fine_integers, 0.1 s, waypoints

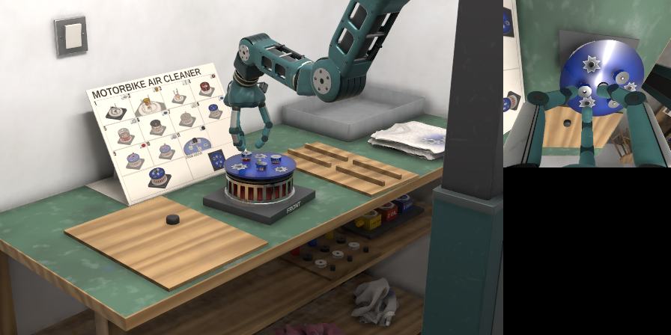R 537 -90 948, -11 4 -99, -94 33 11, 35, tips 0 -25 153, 23 13 152, -22 13 152. Base. Camera -610 1197 1541, 62 -70 -36, -75 -66 0
53691,-8991,94767,17814,-25034,-1409,3467,0,-2530,15275,2257,1303,15235,-2212,1277,15212,0,0,0

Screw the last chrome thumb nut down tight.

53858,-8894,93297,17814,-25098,-1352,3562,0,-2542,15282,2297,1395,15230,-2217,1334,15223,-72,0,0
